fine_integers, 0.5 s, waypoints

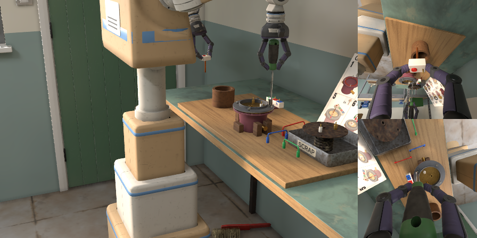R 387 -163 256, 0 0 -100, -94 34 0, 20, tips 0 -18 145, 0 19 146. L 332 270 218, 12 -47 -88, 97 26 0, 31, tips 0 24 146, 0 -23 146. Base. Camera -442 -1405 591, 34 88 -34, 93 -37 -1
38705,-16285,25632,-17985,25727,-29,2006,0,-1796,14533,0,1870,14606,33187,27030,21770,16505,21514,-4232,3056,0,2397,14564,0,-2318,14636,0,0,0

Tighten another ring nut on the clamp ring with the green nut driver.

38298,-13506,27740,-25790,17911,-27,574,0,716,13258,0,-1669,12729,33138,27100,21780,16509,21520,-4208,1573,0,1318,14194,0,-714,14083,4,-67,-1
